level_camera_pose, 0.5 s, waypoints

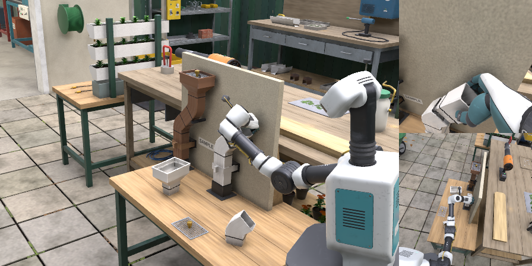R 198 693 1813, -21 79 58, 80 -20 56, 47, tips 15 15 124, 21 78 125, 4 77 125, -12 76 121, -28 77 109. Base. Camera 1059, 1 37 93, 100 -2 0
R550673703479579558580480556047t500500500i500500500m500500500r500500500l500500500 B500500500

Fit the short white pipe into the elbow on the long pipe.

R547677706479579558580480556033t500531492i500486497m501491498r501496500l501497500
